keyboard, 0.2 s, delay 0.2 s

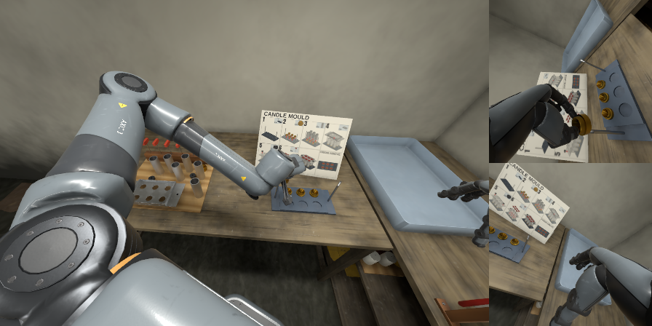R 504 349 182, 1 100 -1, 32 1 95, 96, tips 17 -13 122, 29 106 123, 6 107 125, -18 107 121. L 152 452 399, -13 87 47, -90 9 -42, 5, tips 15 -30 123, 25 -60 124, 6 -45 64, -14 -43 56. Base. Head 27 45. Camera 647, 0 70 71, 100 0 0

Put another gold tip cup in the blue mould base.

L> d44 f18 s6 q3 x5
